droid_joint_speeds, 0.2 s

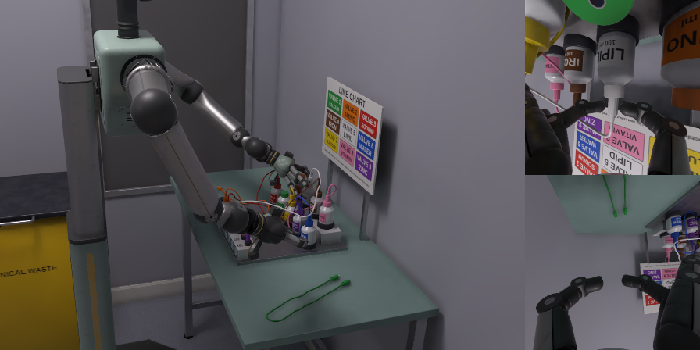R joints 43 103 -108 113 34 5 -16, 423 -505 228, 86 20 -47, -23 97 -1, 24, tips 0 -22 129, 23 99 132, 0 20 131, -23 102 129. L joints 53 31 -94 85 11 -21 -23, 675 -9 159, 73 -53 -42, 59 81 0, 19, tips 0 19 129, 23 -107 124, 0 -17 130, -23 -98 133. Torso joints 927. Base. Camera -143 -1787 993, 31 87 -39, 95 -32 3

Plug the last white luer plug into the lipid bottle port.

[0.00, 0.00, 0.00, 0.00, 0.00, 0.00, 0.00, 0.81, 0.000, 0.000, 0.000, 0.000, 0.000, 0.000, 0.000, 0.000, 0.000, 0.000, 0.000, 0.000, 0.05, 0.06, 0.02, 0.10, -0.10, -0.04, 0.02, 0.85, 0.000, 0.000, 0.000, 0.000, 0.012, 0.008, 0.000, 0.000, 0.000, 0.000, 0.011, 0.010, 0.000, 0.000, 0.000, 0.00]
